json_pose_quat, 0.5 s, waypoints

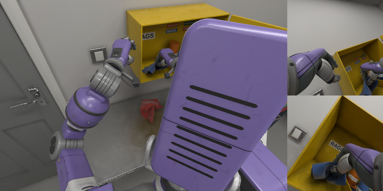R 623 -221 391, 65 7 -75, 76 -1 65, 1, tips 15 37 125, 22 52 126, 5 54 127, -13 49 122. L 536 -54 520, 63 -54 -56, -53 23 -82, 25, tips 15 -26 125, 21 -66 125, 4 -67 125, -13 -66 122. Base. Camera 19 119 824, 65 -28 -70, -38 -92 2
{"right": {"position": [0.623, -0.221, 0.391], "rotation": [0.222, 0.656, 0.669, 0.271], "gripper": 0.001, "thumb": [0.015, 0.037, 0.125], "index": [0.022, 0.052, 0.126], "middle": [0.005, 0.054, 0.127], "ring": [-0.013, 0.049, 0.122]}, "left": {"position": [0.536, -0.054, 0.520], "rotation": [0.160, -0.437, 0.768, -0.440], "gripper": 0.025, "thumb": [0.015, -0.026, 0.125], "index": [0.021, -0.066, 0.125], "middle": [0.004, -0.067, 0.125], "ring": [-0.013, -0.066, 0.122]}, "base": [0.000, 0.000, 0.000]}

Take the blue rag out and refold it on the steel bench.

{"right": {"position": [0.555, -0.217, 0.463], "rotation": [0.133, 0.682, 0.695, 0.185], "gripper": 0.000, "thumb": [0.021, 0.081, 0.101], "index": [0.018, 0.025, 0.112], "middle": [0.005, 0.039, 0.119], "ring": [-0.012, 0.047, 0.121]}, "left": {"gripper": 0.026, "thumb": [0.015, -0.027, 0.125], "ring": [-0.013, -0.067, 0.122]}}
